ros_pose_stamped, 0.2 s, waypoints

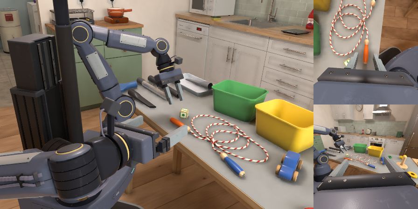R 381 -263 277, 33 94 -7, 94 -31 14, 110. L 298 244 117, 42 -24 -87, -59 -80 -7, 46. Base. Camera 532 -766 573, -27 87 -42, 95 31 2
right_pose: {position: {x: 0.3808, y: -0.2630, z: 0.2773}, orientation: {x: -0.565, y: -0.464, z: -0.582, w: 0.357}}
right_gripper: {position: 0.1100}
left_pose: {position: {x: 0.2980, y: 0.2436, z: 0.1173}, orientation: {x: 0.916, y: -0.311, z: 0.248, w: 0.047}}
left_gripper: {position: 0.0455}
base: {forward: 0.0000, left: 0.0000, turn_left: 0.000}

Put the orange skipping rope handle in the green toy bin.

right_pose: {position: {x: 0.3808, y: -0.2628, z: 0.2775}, orientation: {x: -0.565, y: -0.465, z: -0.581, w: 0.357}}
left_pose: {position: {x: 0.3036, y: 0.2392, z: 0.0773}, orientation: {x: 0.942, y: -0.294, z: 0.157, w: 0.032}}
base: {forward: 0.0008, left: -0.0004, turn_left: 0.000}
